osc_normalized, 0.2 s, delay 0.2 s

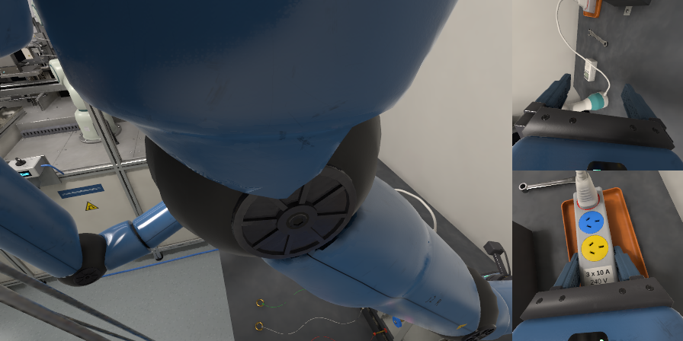R 482 -596 27, 58 29 -76, 47 -88 2, 58. L 508 -158 179, 50 -66 -56, -34 45 -83, 94. Base. Camera -34 -255 695, 74 28 -61, 32 -95 -4

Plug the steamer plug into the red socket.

[0.003, -0.001, -0.006, 0.002, 0.007, 0.000, -0.52, 0.000, 0.000, 0.000, 0.000, 0.000, 0.000, -0.99, 0.000, 0.000, 0.000]
